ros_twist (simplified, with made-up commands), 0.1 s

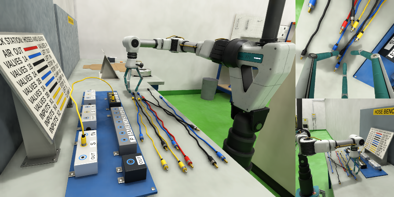R 475 -469 33, 0 0 -100, 100 2 0, 46, tips 0 -29 200, 26 15 199, -25 15 199. Base. Camera 682 523 354, -29 -89 -35, -96 29 6

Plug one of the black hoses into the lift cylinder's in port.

twist: {linear: {x: -0.005, y: 0.002, z: 0.015}, angular: {x: 0.00, y: 0.00, z: 0.00}}
gripper: {position: 0.046}
thumb: {thumb_x: 0.000, thumb_y: 0.000, thumb_z: 0.000}
index: {index_x: 0.000, index_y: 0.000, index_z: 0.000}
middle: {middle_x: 0.000, middle_y: 0.000, middle_z: 0.000}
cmd_vel: {linear: {x: 0.000, y: 0.000}, angular: {z: 0.00}}
